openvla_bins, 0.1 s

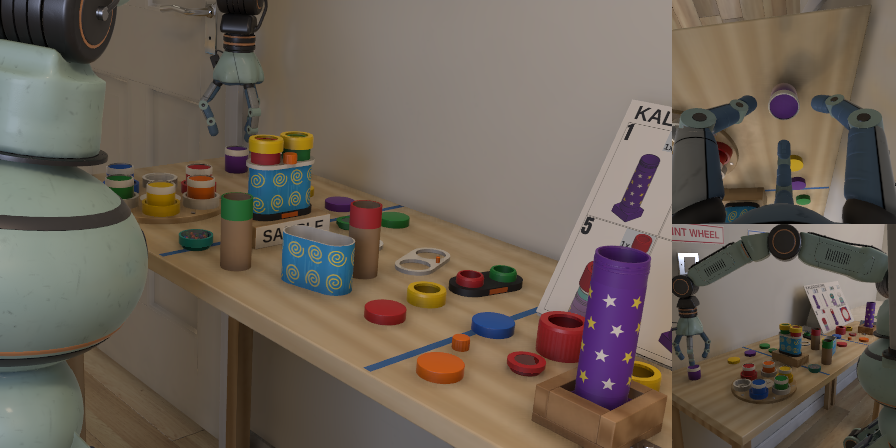R -187 -179 1755, -5 95 30, 99 2 10, 70, tips 0 -43 146, 38 22 147, -37 21 147. Base. Camera 451, 6 -95 -30

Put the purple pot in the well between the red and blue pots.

128 129 128 128 128 128 115 128 132 127 124 126 128 131 126 128 128 128 128
